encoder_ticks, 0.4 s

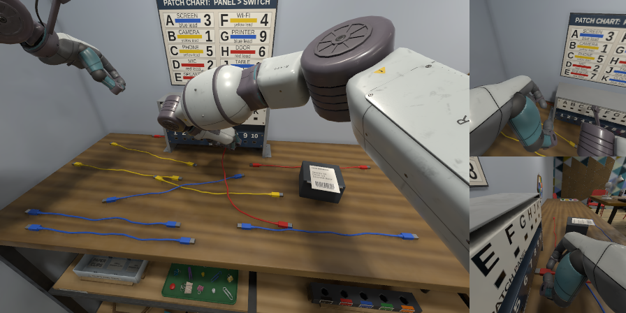R joints 140 3 -122 70 -98 102 1, 905 -33 72, 49 -19 -85, -33 -94 1, 3, tips 25 40 133, 27 70 136, 9 56 78. L joints 145 62 -92 103 -100 59 -102, 838 257 317, 20 -53 -83, -94 -33 -1, 17, tips 24 -32 133, 26 -85 135, 8 -55 93. Torso joints 291. Base. Head -5 34. Camera 263 -8 459, 83 -7 -56, -9 -100 0
3645,2084,662,2842,935,3206,2054,3,25,40,133,27,70,136,9,56,78,3703,2751,998,3222,911,2715,885,17,24,-32,133,26,-85,135,8,-55,93,291,0,0,2048,1992,2434

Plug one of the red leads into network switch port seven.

3644,2080,658,2829,929,3204,2038,0,26,51,129,29,60,131,9,56,80,3703,2751,998,3222,911,2715,885,17,24,-32,133,26,-85,135,9,-55,93,291,0,0,2048,1993,2434
